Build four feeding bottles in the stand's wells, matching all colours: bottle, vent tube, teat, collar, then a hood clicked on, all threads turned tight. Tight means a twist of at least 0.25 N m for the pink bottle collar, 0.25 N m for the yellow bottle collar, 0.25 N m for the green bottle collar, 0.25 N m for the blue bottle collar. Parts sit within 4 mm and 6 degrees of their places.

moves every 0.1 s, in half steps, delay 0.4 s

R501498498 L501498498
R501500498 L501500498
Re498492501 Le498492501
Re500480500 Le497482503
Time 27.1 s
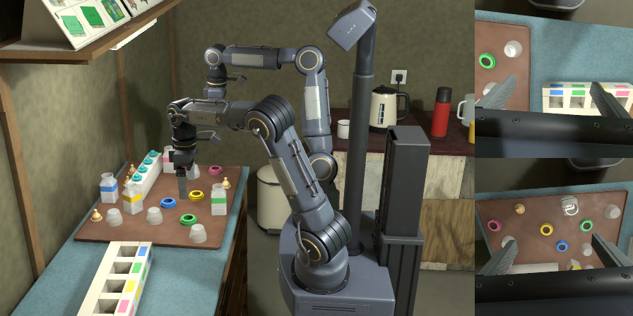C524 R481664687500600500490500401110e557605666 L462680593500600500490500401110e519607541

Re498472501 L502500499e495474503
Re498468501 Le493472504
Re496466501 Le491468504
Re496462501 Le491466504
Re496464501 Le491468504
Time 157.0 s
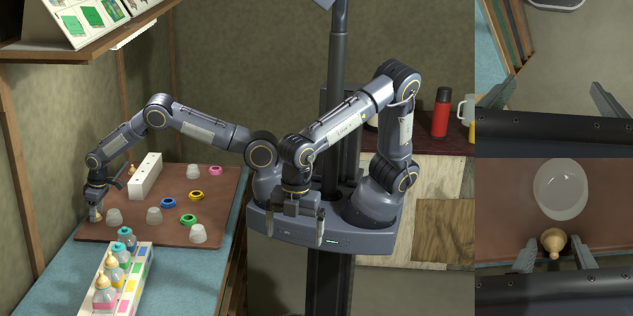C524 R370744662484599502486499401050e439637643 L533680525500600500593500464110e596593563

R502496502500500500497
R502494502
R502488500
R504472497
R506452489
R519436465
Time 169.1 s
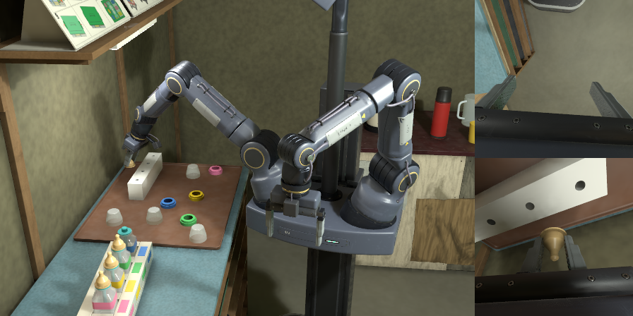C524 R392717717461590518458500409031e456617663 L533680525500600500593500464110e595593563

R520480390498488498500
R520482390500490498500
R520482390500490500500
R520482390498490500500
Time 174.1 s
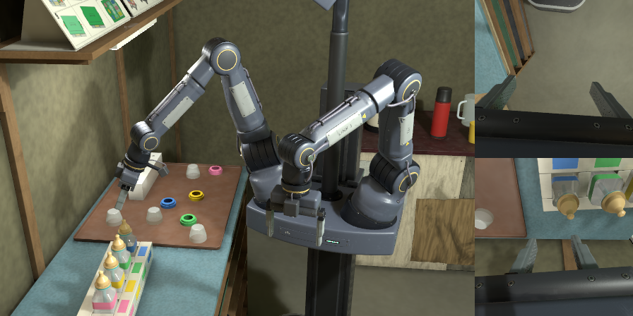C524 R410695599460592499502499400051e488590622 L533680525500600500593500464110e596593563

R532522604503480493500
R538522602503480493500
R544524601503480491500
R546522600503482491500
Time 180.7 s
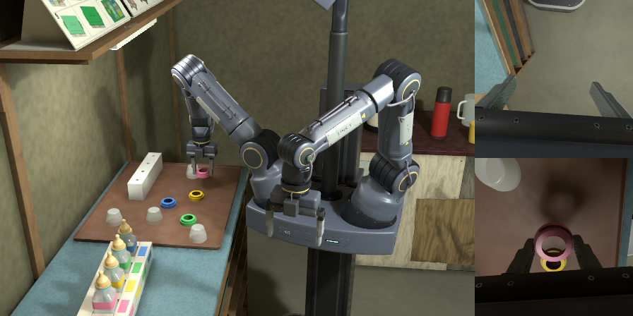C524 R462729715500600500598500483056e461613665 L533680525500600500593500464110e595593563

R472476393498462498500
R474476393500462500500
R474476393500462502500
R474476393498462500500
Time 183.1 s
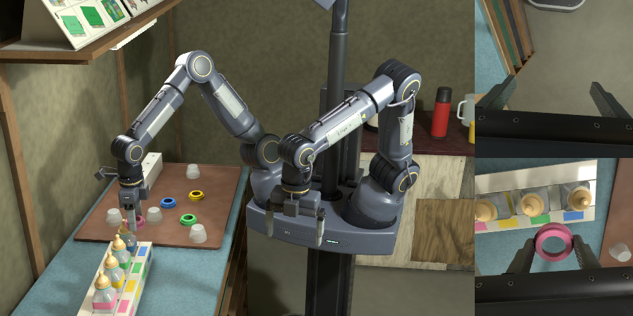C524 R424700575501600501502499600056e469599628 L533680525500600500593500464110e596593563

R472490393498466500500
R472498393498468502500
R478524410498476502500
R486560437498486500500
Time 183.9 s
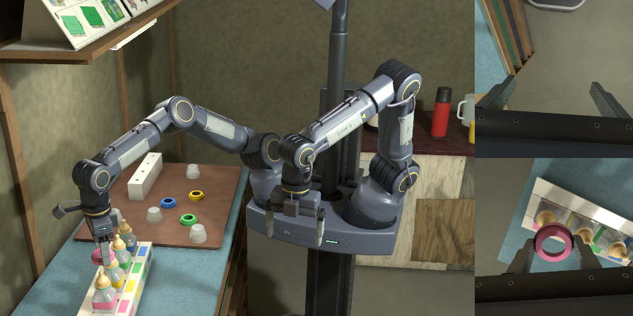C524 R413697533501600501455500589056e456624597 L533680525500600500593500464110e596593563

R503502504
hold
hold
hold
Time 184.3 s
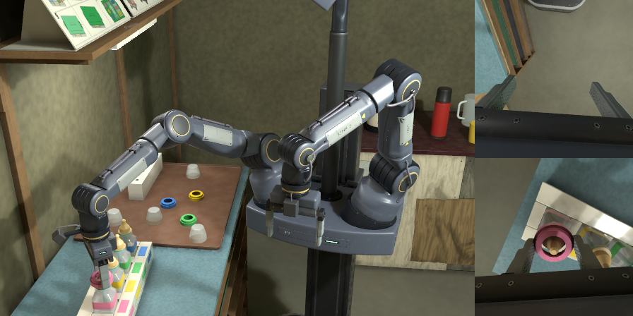C524 R412712528500600500453500588056e454632592 L533680525500600500593500464110e596593563

hold
hold
R505496503
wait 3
R500502500
R500506498
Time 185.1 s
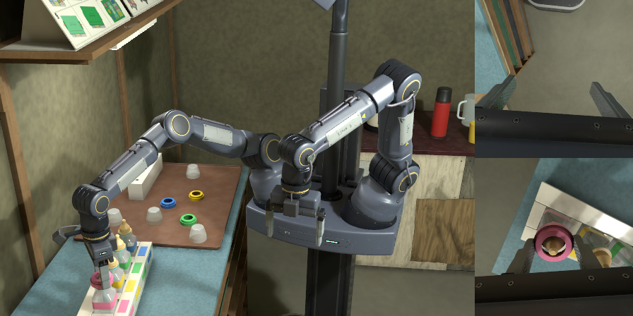C524 R412712529500600500453500588056e454632592 L533680525500600500593500464110e596593563

R502508498
R502506500
R502506502
R502506502
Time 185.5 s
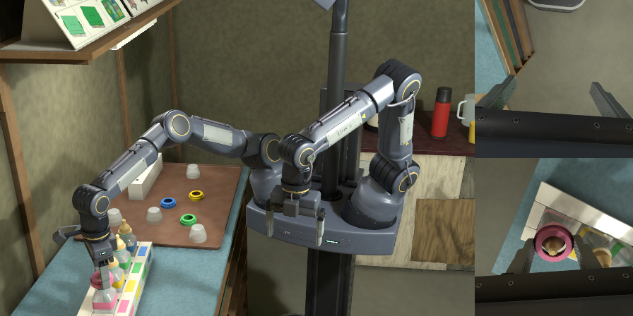C524 R412712529500600500453500588056e454632592 L533680525500600500593500464110e596593563

R502506502
R502504502
R502506502
hold
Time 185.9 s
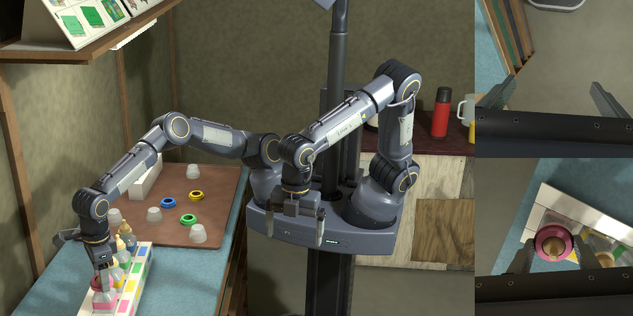C524 R411714528500600500453500588056e453634591 L533680525500600500593500464110e596593563

hold
R502502502
R502498502
R504498501
hold
R505500503
R502502502
R502504502
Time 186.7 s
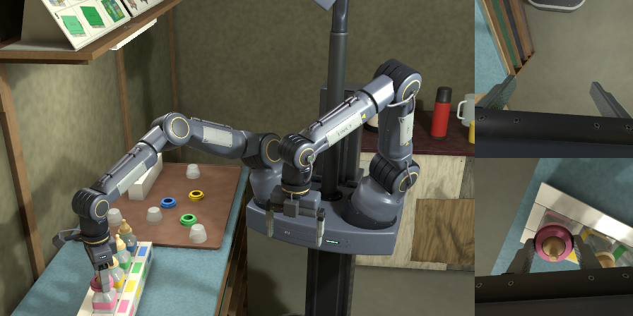C524 R411714528500600500453500588056e453634591 L533680525500600500593500464110e596593563

R502508502
hold
hold
R502502502
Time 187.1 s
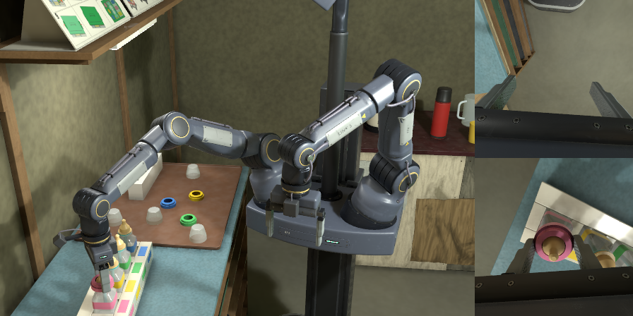C524 R412714528500600500453500588056e453634592 L533680525500600500593500464110e596593563

R504498501
hold
R505498503
hold
R502502502
R502506502
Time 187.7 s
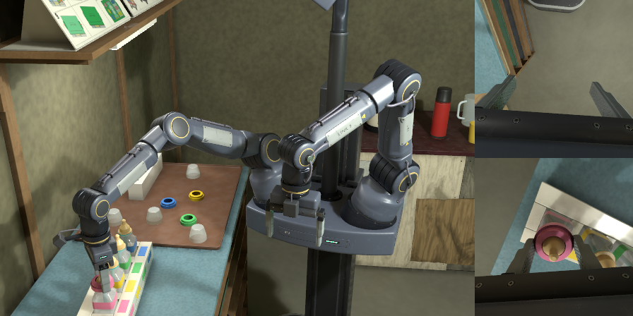C524 R412714528500600500453500588056e453634591 L533680525500600500593500464110e596593563

R502508502
hold
hold
R502502502
R502498502
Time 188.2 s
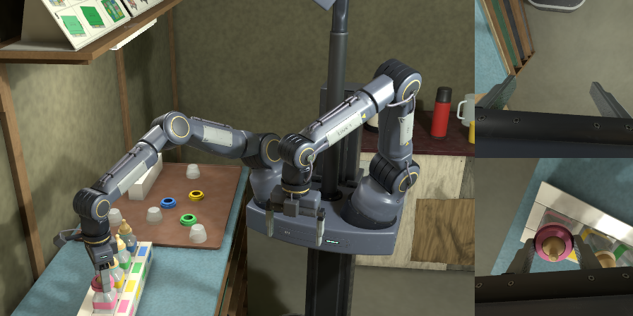C524 R412714528500600500453500588056e453633592 L533680525500600500593500464110e596593563

R500496502
hold
R500496502
hold
R504496501
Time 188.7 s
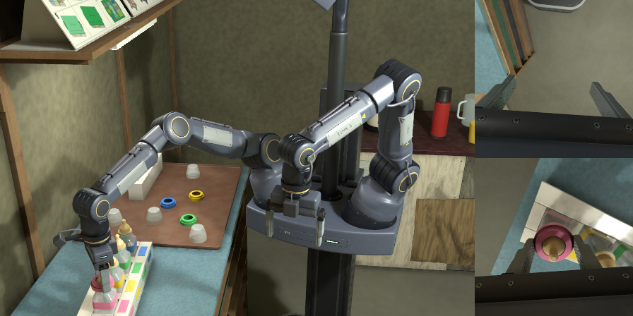C524 R412714528500600500453500588056e453634591 L533680525500600500593500464110e596593563

R506498501
R504502501
R502508502
hold
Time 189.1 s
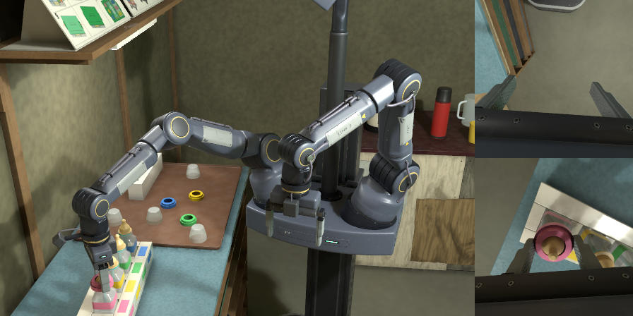C524 R411714529500600500453500588056e453634592 L533680525500600500593500464110e596593563

hold
R504500501
hold
hold
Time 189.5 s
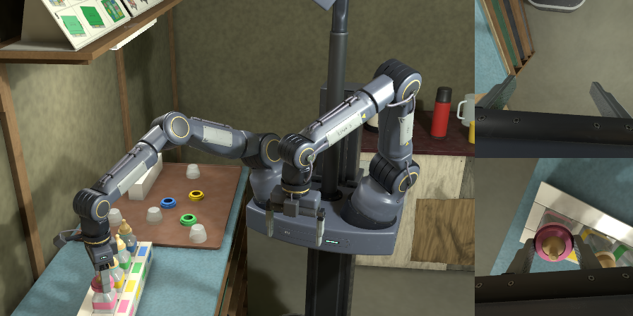C524 R412715529500600500453500588056e453634592 L533680525500600500593500464110e596593563

R502500502502524500500
R502502502502554500500
R502502502500582502500
R502502502500600502500
R502504502500610500500
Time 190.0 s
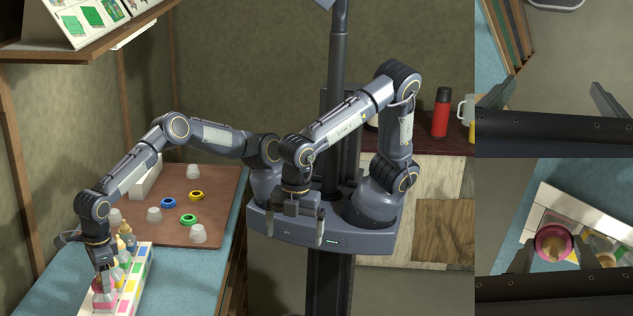C524 R412715529500600500455500589056e453634592 L533680525500600500593500464110e596593563

R502504502502612500500
R503504504502614500500
R503504504500614500500
R503504504500612500500
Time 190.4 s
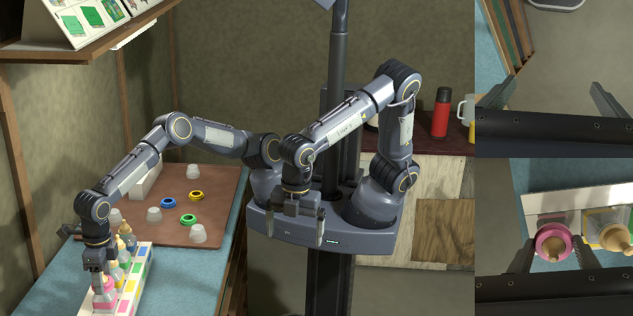C524 R412716528500600500515500599056e455633590 L533680525500600500593500464110e596593563

R503504504502610500500
R505504503502612500500
R505504503502614500500
R505504503500612500500
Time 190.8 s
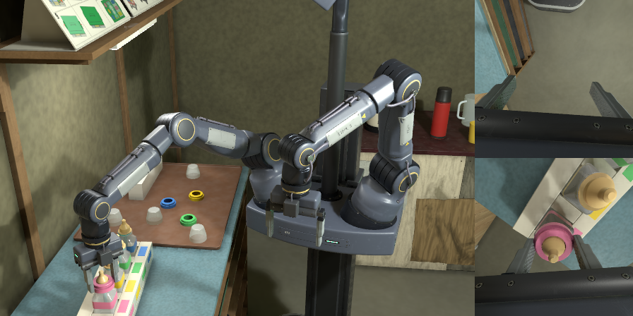C524 R412716528500600499583501556056e457632588 L533680525500600500593500464110e596593563

R505504503500610500500
R505504503500610500500
R505504503500612498500
R505504503500612498500
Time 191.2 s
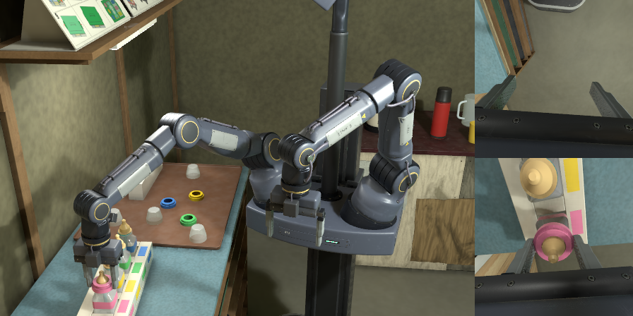C524 R412716528499600500597501477056e460631585 L533680525500600500593500464110e596593563

R507504503500612500500
R507504503500612500500
R506504501500612498500
R506504501500612498500
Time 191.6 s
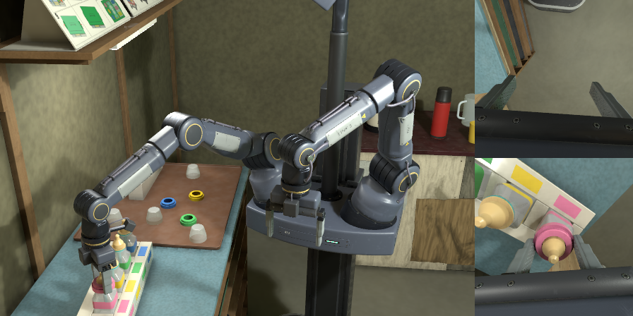C524 R411716528499600500558500419056e463630582 L533680525500600500593500464110e596593563

R506504501500610500500
R506504501500610500500
R506504501500610500500
R506504499500614500500
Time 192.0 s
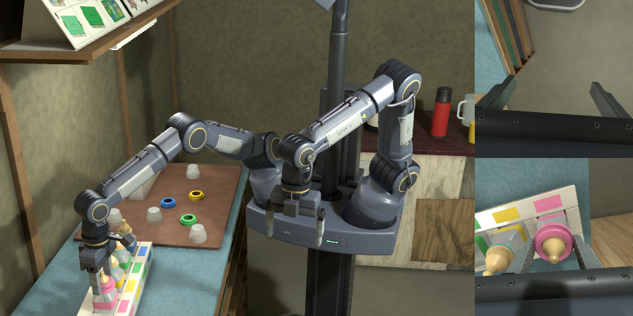C524 R411716529499600500480500402056e465630580 L533680525500600500593500464110e596593563

R504504499500610500500
R504504499500592500500
R504504499500570500516
R504504501498540500500
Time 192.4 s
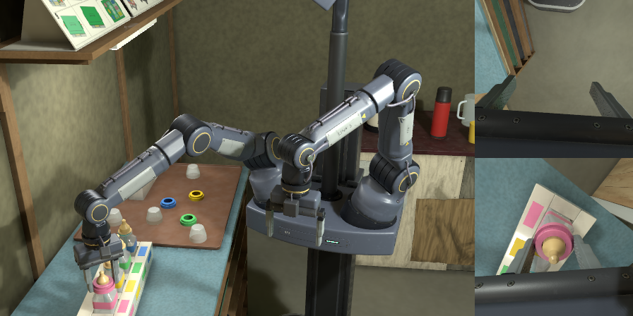C524 R412716529499600501410500456056e468631577 L533680525500600500593500464110e596593563

hold
hold
R504504499
hold
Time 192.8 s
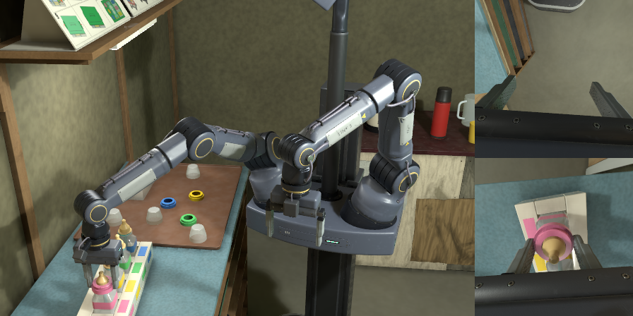C524 R412716529500600501401500514056e470632574 L533680525500600500593500464110e596593563

R502496502500496500500
R502496502500476500500
R502498502500452500500
R502498502500424500500
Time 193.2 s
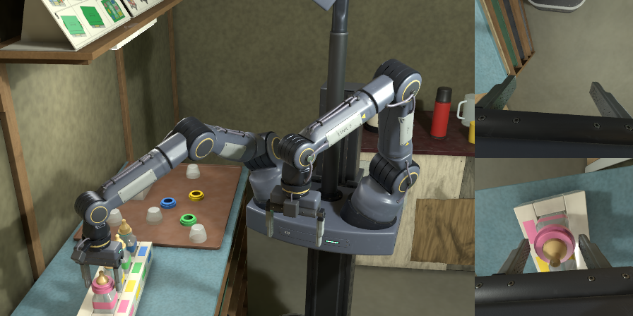C524 R412717529500600500401500517072e471632574 L533680525500600500593500464110e596593563

R502498502500404500500
R502498502500394500500
R502498502500394500500
R502496502500396500500
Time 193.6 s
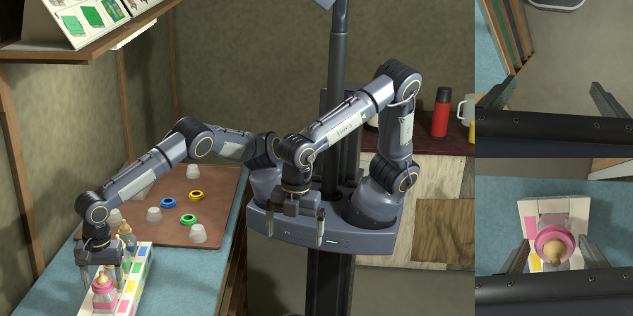C524 R412717529500600500400500492072e470632575 L533680525500600500593500464110e596593563

R502496502500396500500
R502498502500396500500
R502500502500396500500
R504498499500394500500
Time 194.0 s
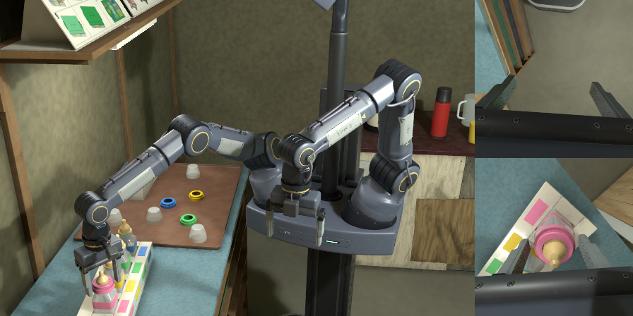C524 R412717529500600501427500431072e467631577 L533680525500600500593500464110e596593563

R502496502500396500500
R502496502500392500500
R502498502502396500500
R502500502502394500500
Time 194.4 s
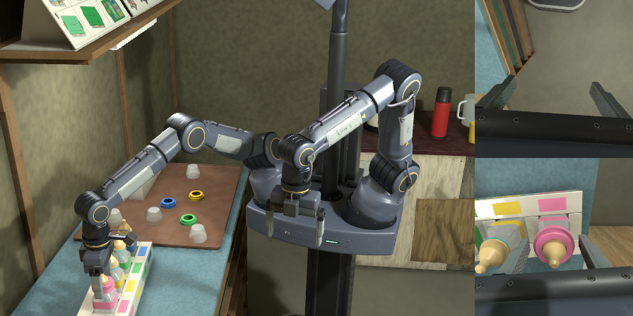C524 R412717529500600500497500400072e465631580 L533680525500600500593500464110e596593563

R504498501500392500500
R502498502500394500500
R502498502500396500500
R502498502500394500500
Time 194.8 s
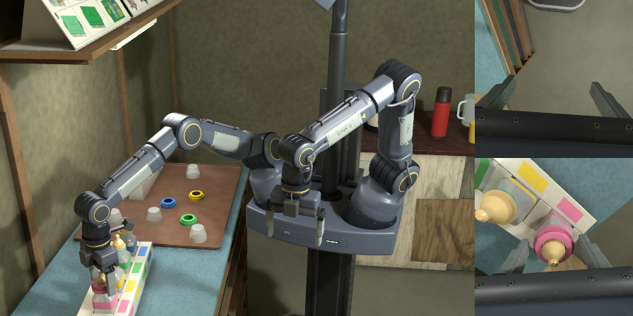C524 R412717529500600501575501434072e462631583 L533680525500600500593500464110e596593563

R502496502500394500500
R504498501502396500500
R502498502502396500500
R502498500500392500500
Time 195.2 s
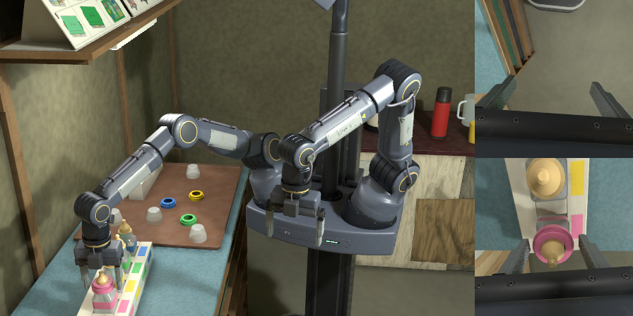C524 R412717529500600500600500508072e459631586 L533680525500600500593500464110e596593563

R502498502500398500500
R504498501500416500500
R504496501500436500500
R502496502500464500500
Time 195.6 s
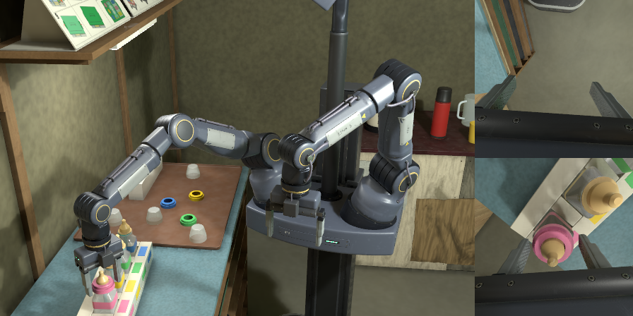C524 R412717529500600501565500576072e457633588 L533680525500600500593500464110e596593563

hold
R502498500500498500500
hold
hold
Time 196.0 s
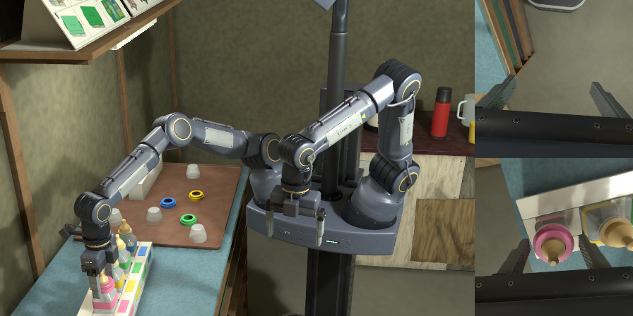C524 R412717529499600501514499599072e455633590 L533680525500600500593500464110e596593563

R502498502500500500474
hold
hold
hold
hold
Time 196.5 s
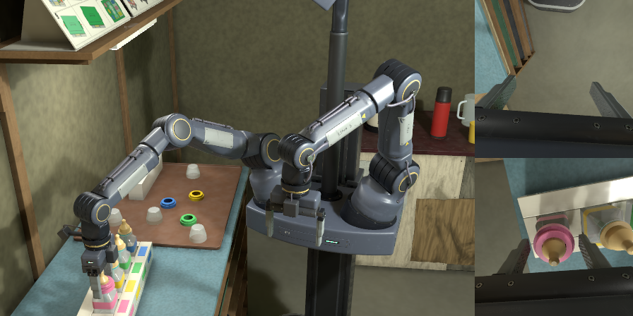C524 R412717528500600501512499599072e455634590 L533680525500600500593500464110e596593563

hold
R504498501500504500500
R504498501500526500500
R504498501500550500500
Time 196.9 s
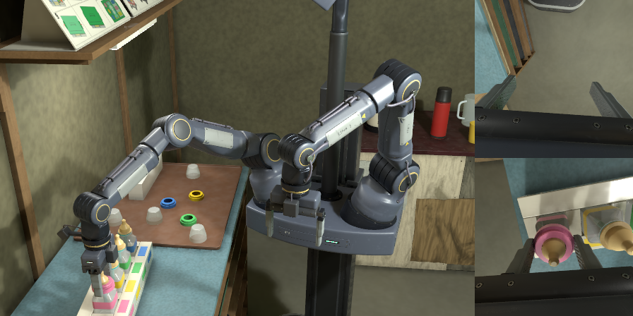C524 R412717529500600501512499599057e455634590 L533680525500600500593500464110e596593563

R502498502498576500500
R502498502498596500500
R502498502500608500500
R504498501500608502500
R504498501500608502500
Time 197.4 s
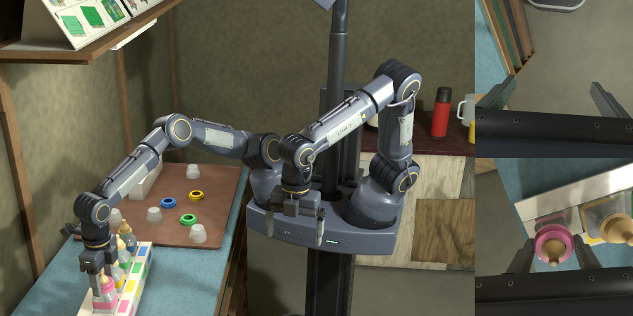C524 R412717529500600501525499597057e455633589 L533680525500600500593500464110e596593563

R502500502500606500500
R502500502500608500500
R502500502500606500500
R505500503500610500500
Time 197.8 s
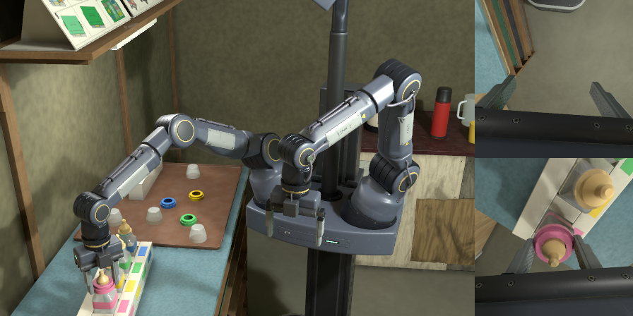C524 R412717528500600500582500558057e457632587 L533680525500600500593500464110e596593563

R505500503500608500500
R505500503502606500500
R505500503502608500500
R505500503500608500500
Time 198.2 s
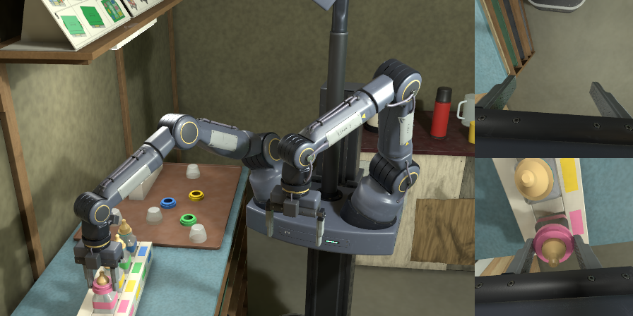C524 R412717528500600500596500473057e460631585 L533680525500600500593500464110e596593563

R504500501500606500500
R504500501502606500500
R504500501502606500500
R505500503500586500500
